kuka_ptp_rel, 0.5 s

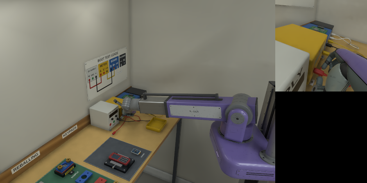R joints 24 78 145 -44 -61 115, 655 -392 36, 39 -19 -90, -41 -91 1, 7, tips 18 28 104, 18 67 105, 6 35 82, -8 29 72, -18 31 65. Torso joints 689. Base. Camera 442 953 845, 8 -91 -41, -100 -9 0

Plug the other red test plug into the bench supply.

PTP_REL {A1 -9.30, A2 1.49, A3 9.1, A4 2.55, A5 -12.68, A6 1.14}
GRIP(0.0)
SET_thumb({thumb_x -0.1, thumb_y 4.8, thumb_z 0.2})
SET_index({index_x 1.1, index_y -6.6, index_z -0.9})
SET_middle({middle_x -1.2, middle_y 1.6, middle_z 4.8})
SET_ring({ring_x 0.0, ring_y 2.1, ring_z 2.8})
SET_little({little_x -0.1, little_y 1.1, little_z 3.5})
